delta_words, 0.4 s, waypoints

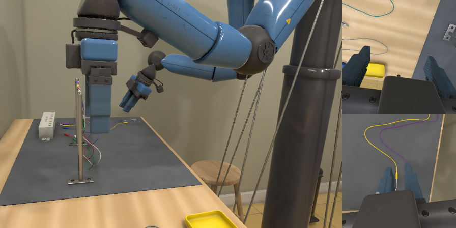R -166 245 1119, -53 85 4, -57 -39 72, 20. L -115 120 459, 0 100 0, -33 0 94, 94. Base. Camera 319, 1 23 97, 100 -6 0

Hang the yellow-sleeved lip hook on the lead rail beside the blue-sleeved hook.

R right 19 down 37 away 30 tipnear 16 cw 11 tipright 17 L right 0 B500500500
